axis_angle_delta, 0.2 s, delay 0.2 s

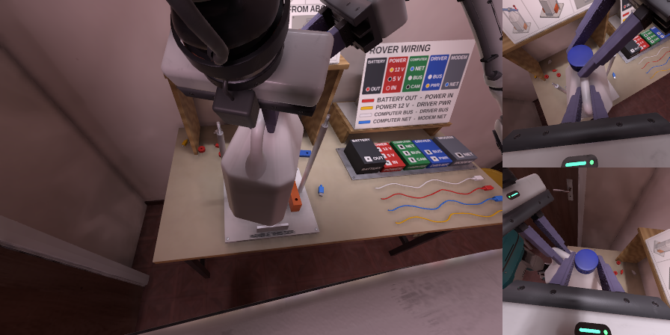R 442 -107 454, 8 74 -66, 99 -13 -2, 50. L 384 -82 418, 50 -26 -83, -46 -89 0, 19. Base. Head -11 52. Camera 148 -16 612, 61 -12 -79, -20 -98 0

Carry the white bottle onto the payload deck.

right position: 1.9 -1.3 -1.4; rotation: 0.14 -0.14 0.98 10.0; gripper: 4.0
left position: 1.2 -2.1 -1.7; rotation: 0.00 -0.06 1.00 10.4; gripper: 0.0
base: 0.0 0.0 0.0
